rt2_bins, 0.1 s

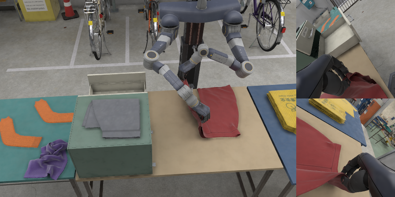R 608 -62 952, 0 2 -100, 30 95 2, 0, tips 15 44 122, 22 58 126, 4 56 125, -13 51 121, -27 54 109. L 263 -122 995, 0 4 -100, -10 99 4, 0, tips 16 -42 121, 21 -58 125, 4 -58 125, -13 -54 122, -27 -55 110. Base. Camera 1637 -424 2181, -70 3 -71, 6 100 -2

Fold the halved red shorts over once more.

0 127 136 130 128 126 126 255 128 128 128 128 128 128 128 127 128 128 128 128 128 128 128 127 139 131 128 128 128 255 128 128 128 128 128 128 128 128 128 128 128 128 128 128 128 128 128 128
